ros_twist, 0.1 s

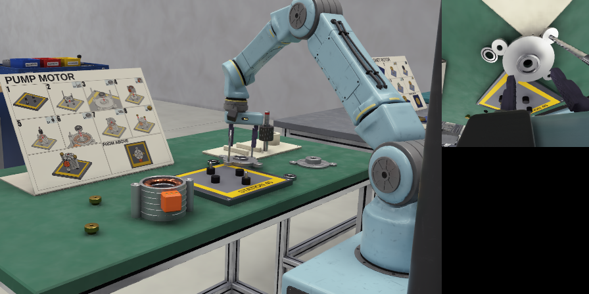R 627 -147 73, 0 8 -100, -65 -76 -6, 54. Camera -304 899 382, 66 -71 -23, -73 -69 2

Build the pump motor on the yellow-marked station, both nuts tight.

twist: {linear: {x: 0.000, y: 0.005, z: -0.079}, angular: {x: 0.00, y: 0.00, z: 0.00}}
gripper: {position: 0.054}
